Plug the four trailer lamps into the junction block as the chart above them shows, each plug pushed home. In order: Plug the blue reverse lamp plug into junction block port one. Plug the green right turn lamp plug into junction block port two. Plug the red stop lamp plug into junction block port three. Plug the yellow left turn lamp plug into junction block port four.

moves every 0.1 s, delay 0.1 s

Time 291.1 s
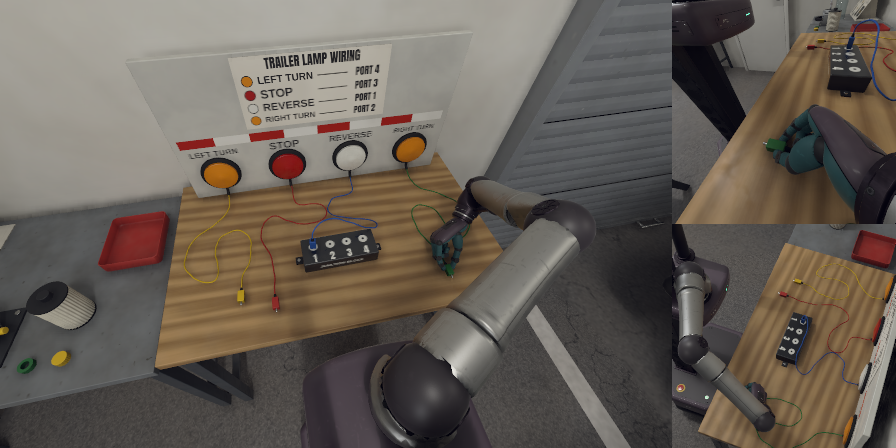C552 R576686355511577437401501483003t515534624i515561625m506544569r490540561l479540555e589600322

Rm500500497r500500497l500500498
hold
R499498499m500500497r500501497l500500498
R499492499
R497483499m500500497l500501498
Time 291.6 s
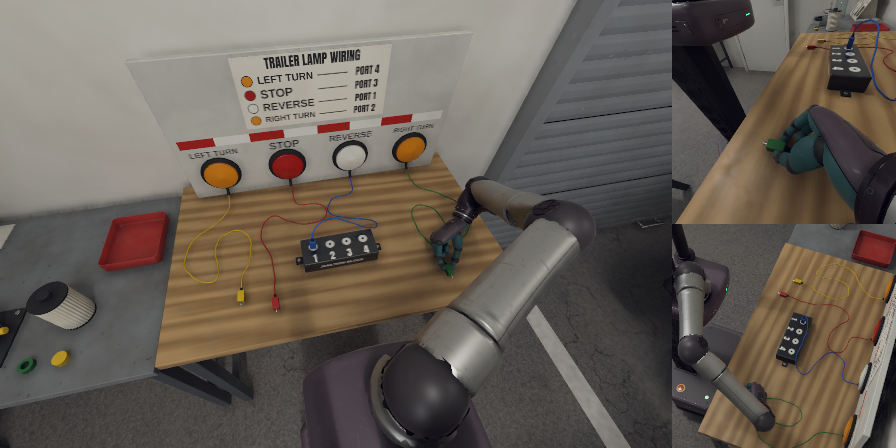C552 R576686355511577437401501483003t515534624i515561625m506544566r490540558l479540553e589600322

R491471500502500500500
R484461502505500501500m500501498r499501499
R473455503511500502500
R465455504516500503500
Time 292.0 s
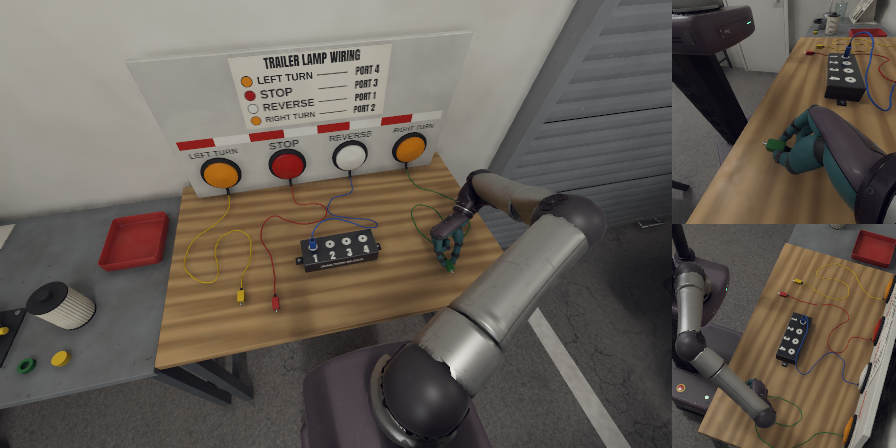C552 R573677355511579439401501483004t515534624i515561625m506544563r490541557l478541551e589590319

R458458504520500504500r500502499l500501500
R455463504522501504500
R454469504522501505500
R454474504522501504500e499469471
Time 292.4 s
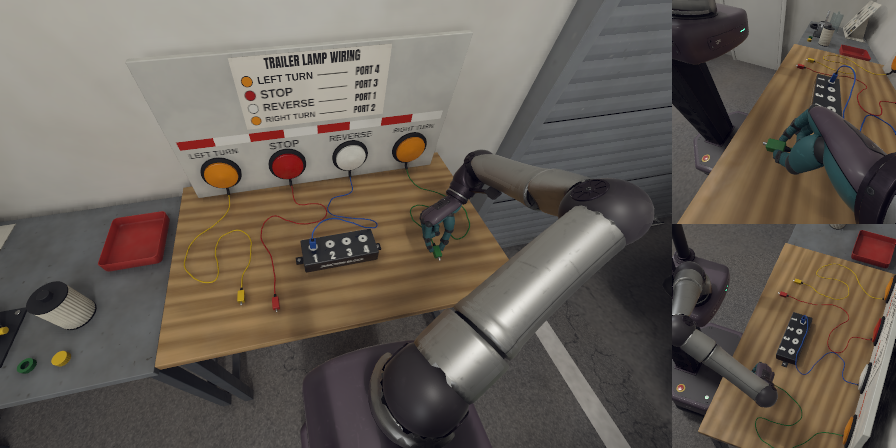C552 R559663358508591459401501484004t515534624i515561625m506545563r490543556l478542551e587574309

R454478504522500505500
R454480504523500505500
R455483504523500505500
R456486503523500504500
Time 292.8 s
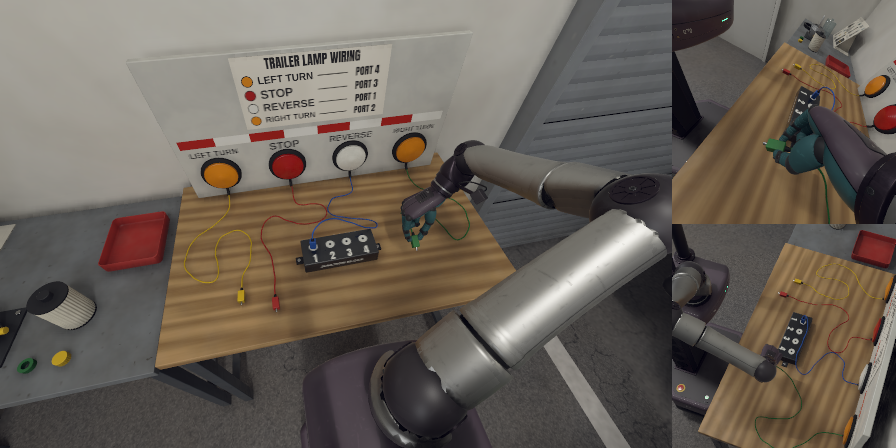C552 R543656361503599484401501484004t515534624i515561625m506545563r490543556l478542551e587565300

R457488503523500504500
R459490503523500504500
R460492503523500505500
R461495502523500505500
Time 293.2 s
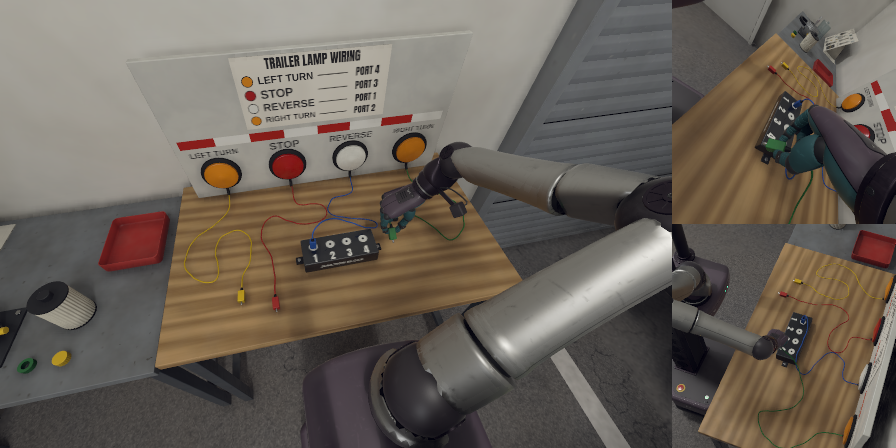C552 R529653364500599511401501484004t516534624i515561625m506545563r490543556l478542551e586561293

R462497502523500505500
R462498501523500505500
R464500501522500505500
R465502501522500505500
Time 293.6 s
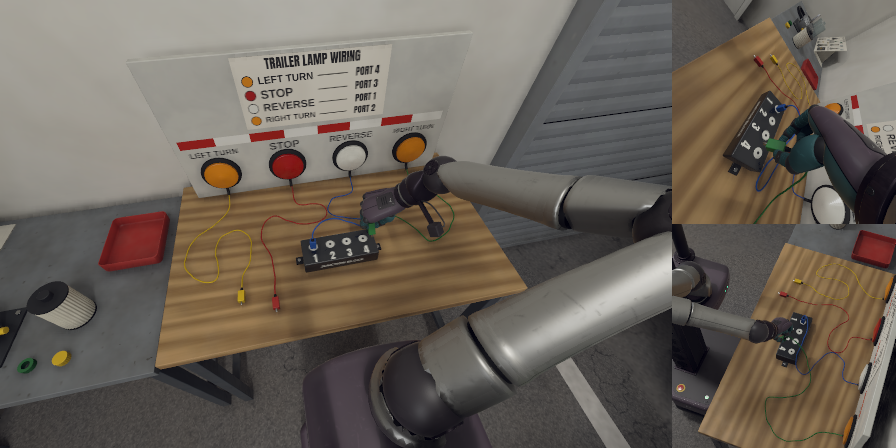C552 R515651366495593537401501484004t516534624i515561625m506545563r490543556l478542551e588561290

R467504501523500504500
R468507501523500504500
R469509501523500504500
R470512500522500505500
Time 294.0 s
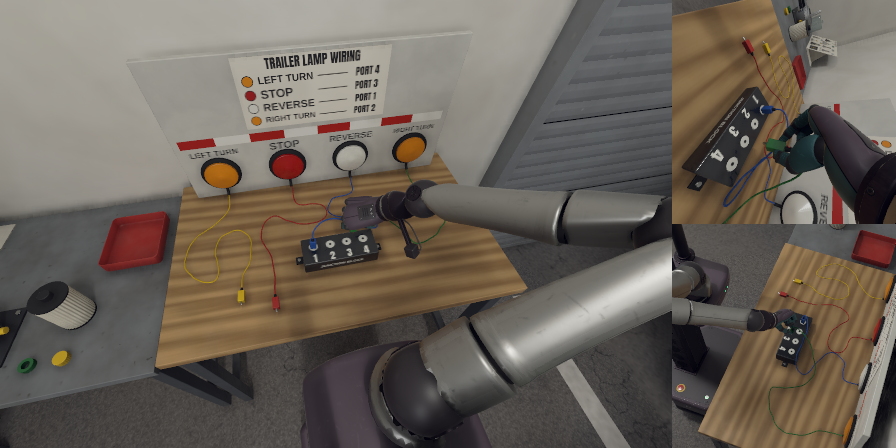C552 R504653368491580560401501484004t516534624i515561625m506545563r490543556l478542551e590565293

R470518499520500504500
R471523499517500504500
R477529499511500502500
R485531498
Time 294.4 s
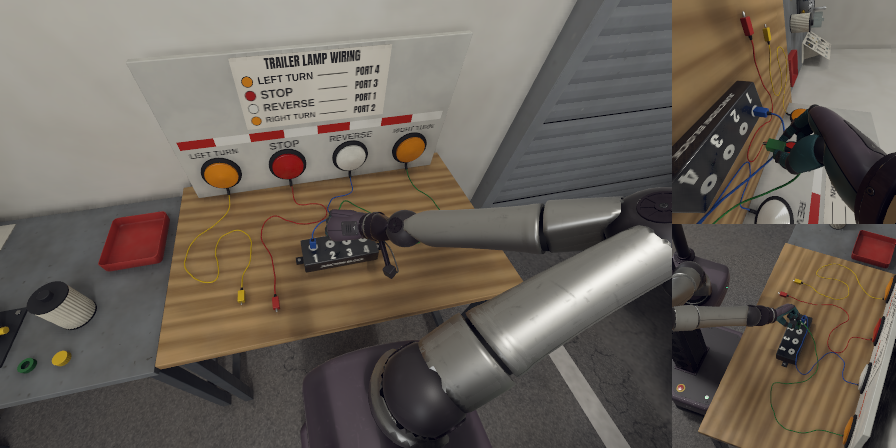C552 R494659369488564576401500484004t516534624i515561625m506545563r490543556l478542551e590573305

R493525498
R498516498
R500508499
hold
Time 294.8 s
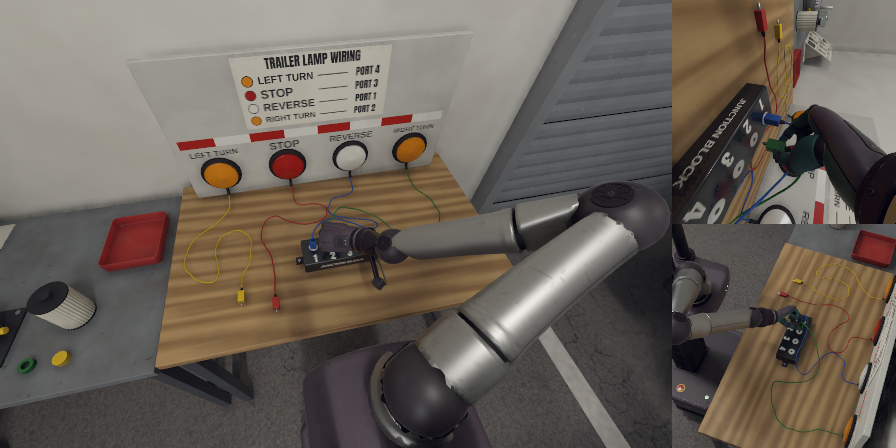C552 R491667369488561578401500484004t516534624i515561625m506545563r490543556l478542551e590578311

hold
hold
hold
R499501498498500500500
R499502497497500500500
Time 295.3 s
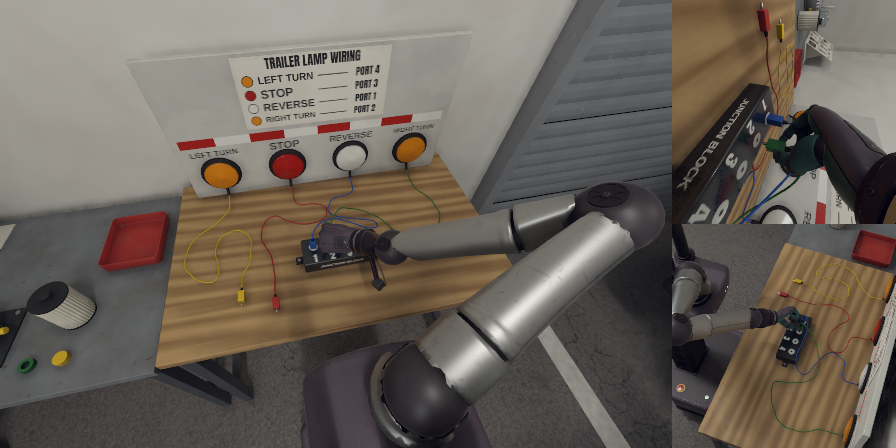C552 R491667369488562578401500484004t516534624i515561625m506545563r490543556l478542551e589578311

R499504497
R499505498
R500505499
R500505499
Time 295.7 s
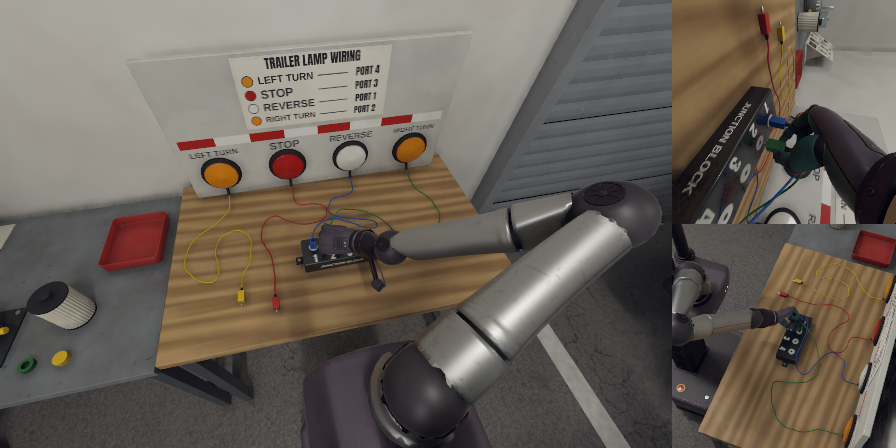C552 R491669368488564576401499484004t516534624i516561625m506545563r490543556l478542551e589579312

R500504499
R500504499
R500504499
R499505499
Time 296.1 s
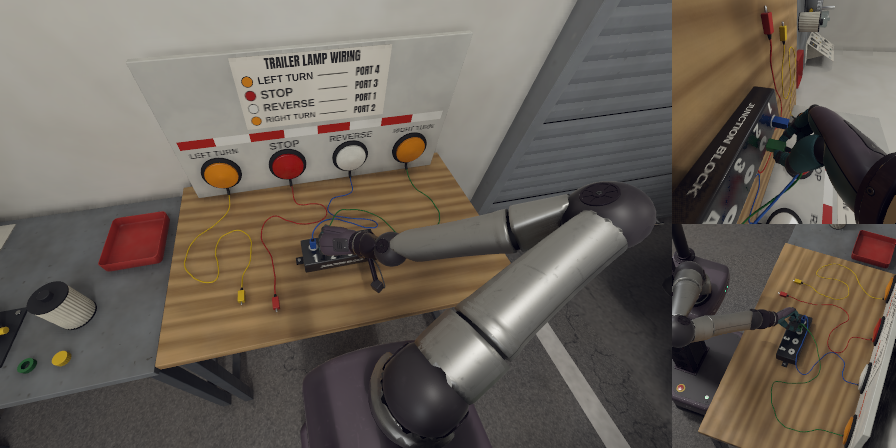C552 R491670368488564576401499484004t515534624i516561625m506545563r490543556l478542551e589580313

R499505499
R500499499
hold
hold
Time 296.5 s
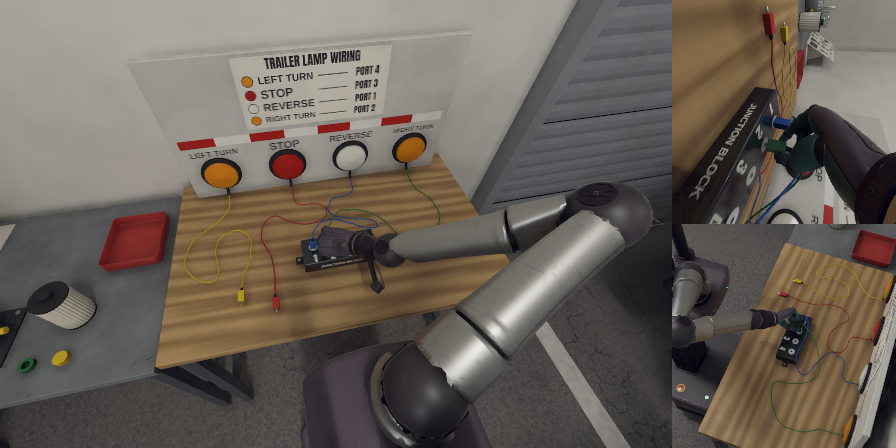C552 R491671368488564576401499484004t515534624i516561625m506545563r490543556l478542551e589580313

hold
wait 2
Rt504528488i505472487
R500500499500500502500t505536482i507465481
R501502500499500503500t505537481i507464480
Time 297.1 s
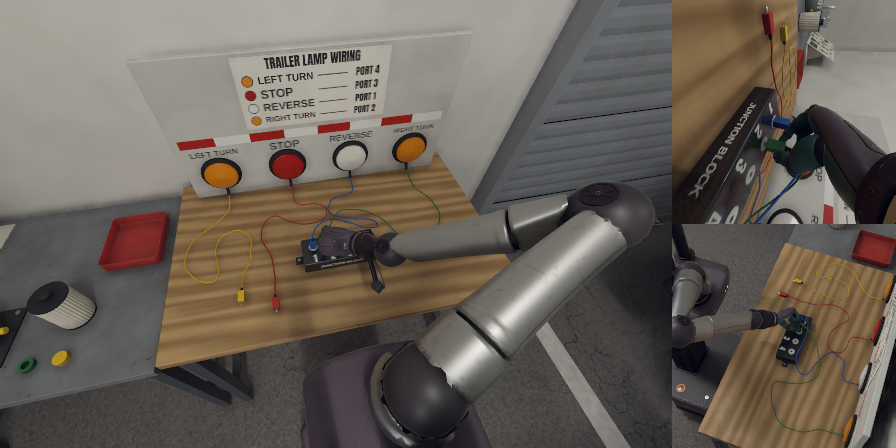C552 R491671368488564576401499484004t515534624i516561625m506545563r490543556l478542551e589581313

R502503500499500505500
R502504500499500505500t506537481
R502505500
R502506500499500503500
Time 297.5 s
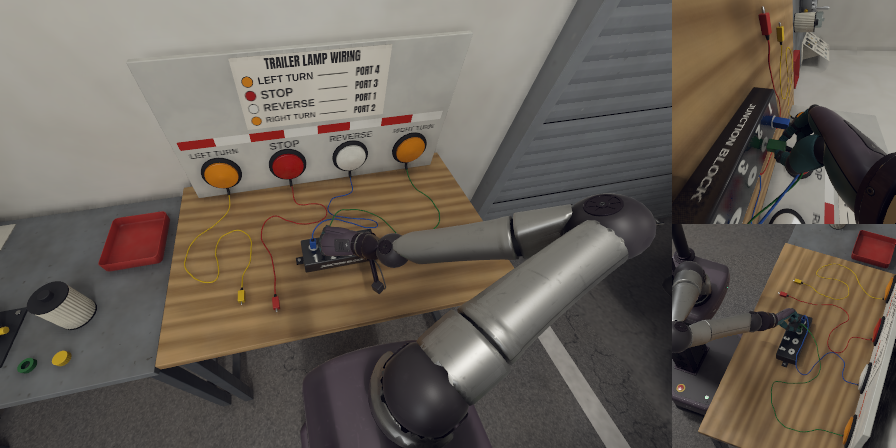C552 R491671368484564576401494484003t513535624i516561625m506545563r490543556l478542551e594587311

R502507500499500503500
R502508501499500503500
R502508501
R501508501499501502500t510536482
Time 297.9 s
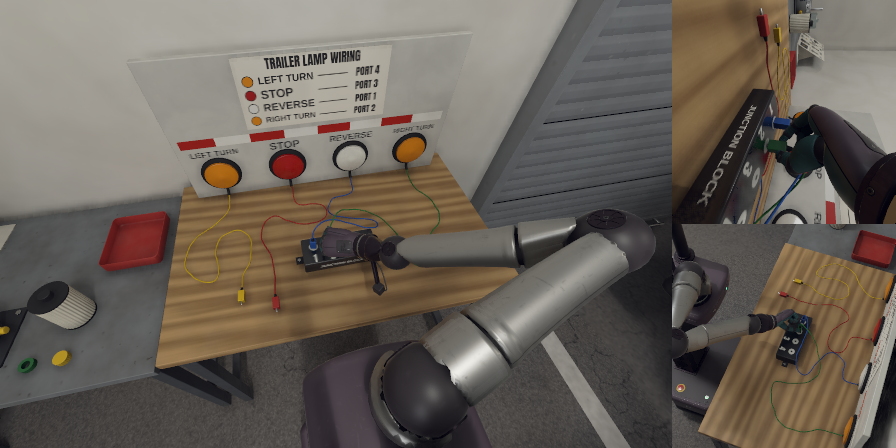C552 R491672368481563575402490484003t512535624i516561625m506545563r490543556l478542551e597593309

R501508501
R501509501
R500500501500500500500
R500499501t508536481
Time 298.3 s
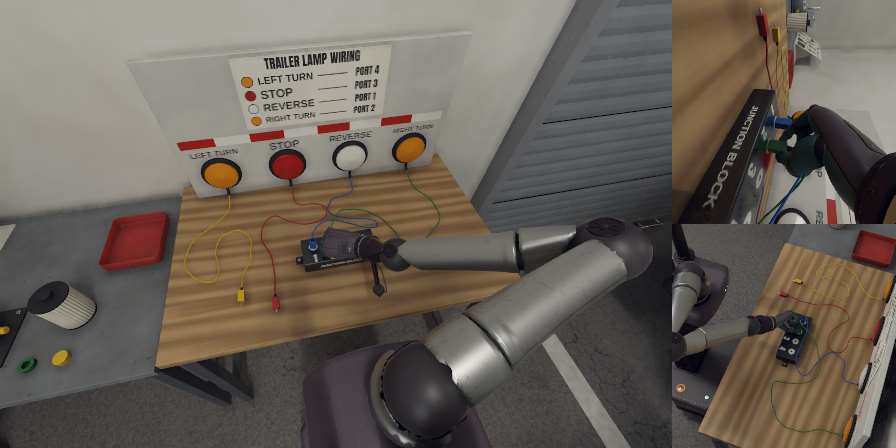C552 R491673369481563575402488485003t512535624i515561625m506545563r490543556l478542551e598595309

hold
hold
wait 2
R500500501500500498500
R500499501500500497500
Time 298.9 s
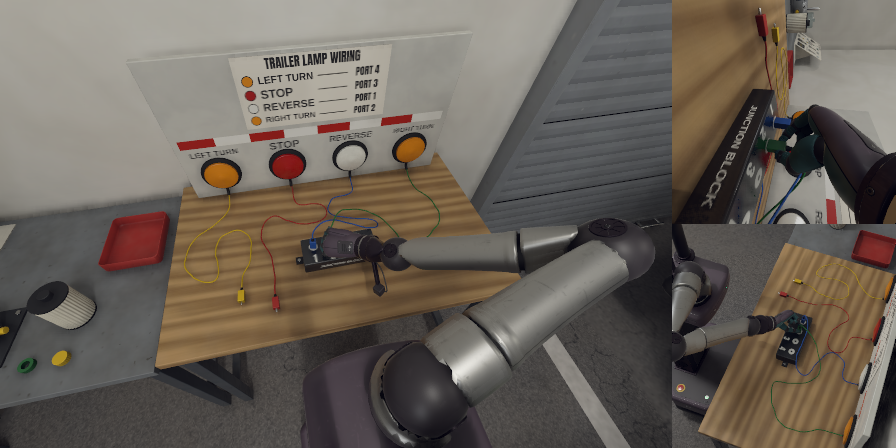C552 R491672368481563575402488484003t513535624i516561625m506545563r490543556l478542551e598594308

hold
R500499501
hold
hold
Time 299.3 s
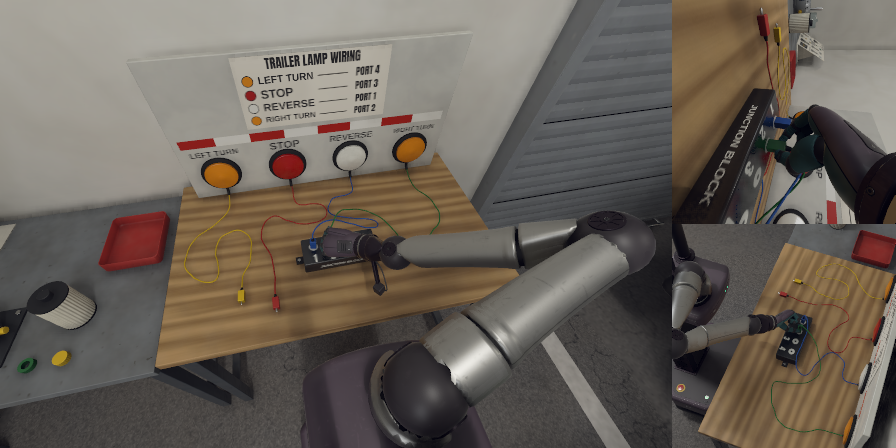C552 R491672368482564575402491484003t514535624i516561625m506545563r490543556l478542551e597591309

Rt502520493i503480493
Rt499500500i500499500
Rt500498500i500502500
Rt500496500i500504500
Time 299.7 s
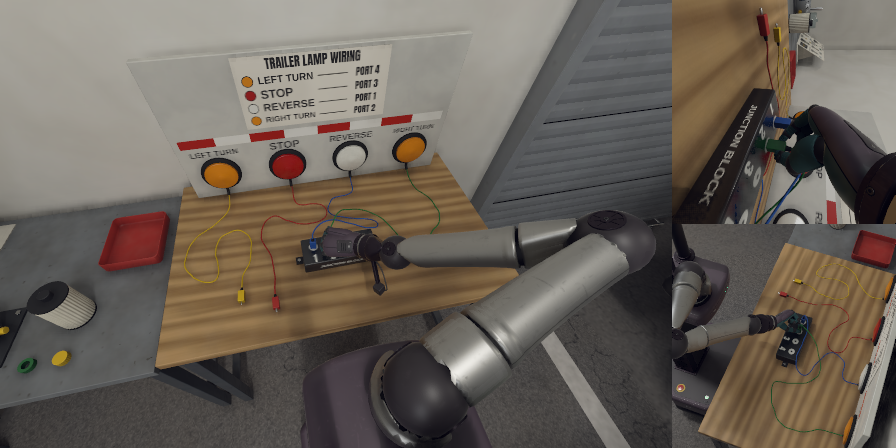C552 R491672368482564575402491484006t514533624i516563626m506545563r490543556l478542551e597591309

Rt501491499i500508499m500500502r500499502l500499501
R499500499500500499500t501491500i499508499m500500504r500497503l501498505
Rt501494500i499504500m500500506r500499505l500499503
Ri499500500m500500506r500499503l501499506
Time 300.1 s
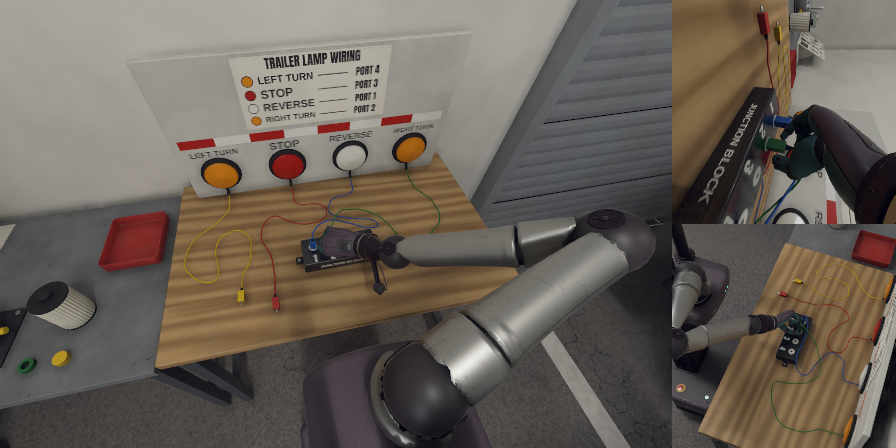C552 R491672369483564575402492484018t515525624i515571625m506545567r490541559l478540554e596590310

R500499499m500500506r500500502l500499504
Ri500498500m500500502r500501504
Rm500500502r500501504
Rm500500502l501500501
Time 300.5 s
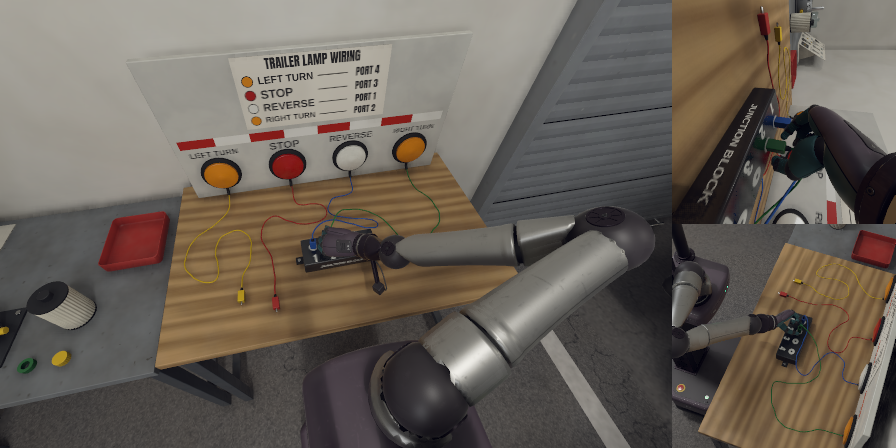C552 R491672368483564575402492484018t515524624i515569625m506544571r490542564l478539558e596590310

Rr500499502l501500501
hold
R500498496m500499501
R501494491r500499501
R501487483
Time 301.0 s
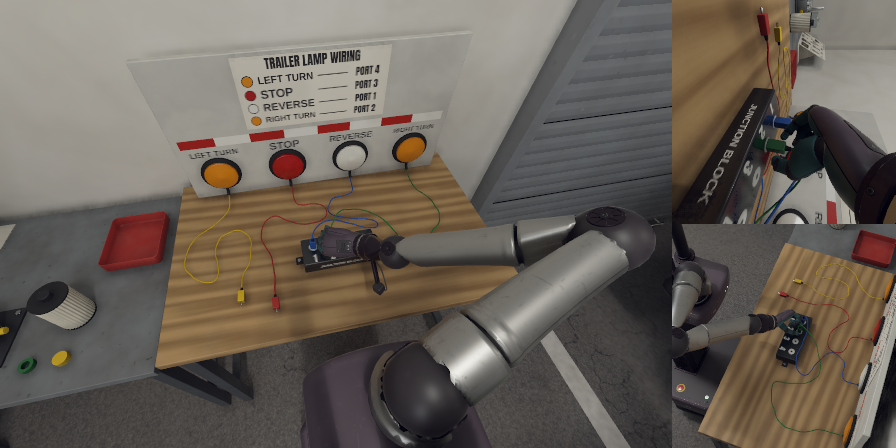C552 R491672367483564575402492484017t515524624i515569625m506543574r490541566l479539559e596589309

R499479473
R494473466496500499500t501495500i500505500
R489471463490499498500
R484474465483499496500t500496500i500505500
